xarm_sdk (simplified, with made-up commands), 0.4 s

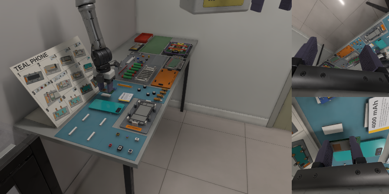R 94 -585 863, 0 0 -100, 57 82 0, 39. L 443 -66 1290, 0 0 -100, 0 -100 0, 94. Base. Camera 1007 -599 1413, -80 20 -56, 24 97 0
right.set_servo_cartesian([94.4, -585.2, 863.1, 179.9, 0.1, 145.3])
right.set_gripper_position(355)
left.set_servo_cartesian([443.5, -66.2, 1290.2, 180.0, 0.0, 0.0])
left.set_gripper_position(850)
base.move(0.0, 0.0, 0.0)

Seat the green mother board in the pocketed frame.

right.set_servo_cartesian([180.5, -537.3, 868.0, 179.7, 0.1, 145.4])
right.set_gripper_position(310)
left.set_servo_cartesian([443.8, -65.8, 1290.2, 180.0, 0.0, 0.0])
